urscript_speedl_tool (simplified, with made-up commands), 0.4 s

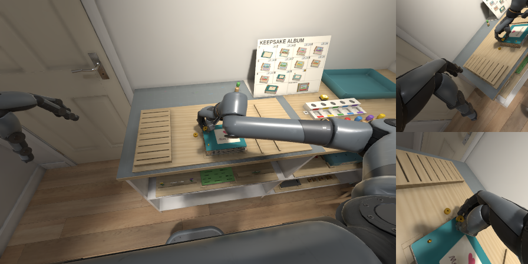R 35 497 413, 0 100 0, -61 0 79, 13, tips 17 33 123, 25 64 124, 6 61 124, -14 43 56. L -336 266 204, -1 100 0, -21 0 -98, 96, tips 17 13 122, 29 -106 123, 6 -107 125, -18 -107 121. Base. Head -8 52. Camera 573, 0 79 62, 100 0 0

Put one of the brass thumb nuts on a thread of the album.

right: speedl(in_tool([0.003, 0.001, -0.002, 0.00, 0.01, 1.74]), a=5)
right: rq_move(255)
right: set_thumb([0.000, 0.000, 0.000])
right: set_index([0.000, 0.000, 0.000])
right: set_middle([0.000, 0.000, 0.000])
right: set_ring([0.000, 0.000, 0.000])
left: speedl(in_tool([0.000, 0.000, 0.000, 0.00, 0.00, 0.00]), a=5)
left: rq_move(0)
left: set_thumb([0.000, 0.000, 0.000])
left: set_index([0.000, 0.000, 0.000])
left: set_middle([0.000, 0.000, 0.000])
left: set_ring([0.000, 0.000, 0.000])
set_base([0.000, 0.000, 0.000])
set_head([0.00, 0.00])
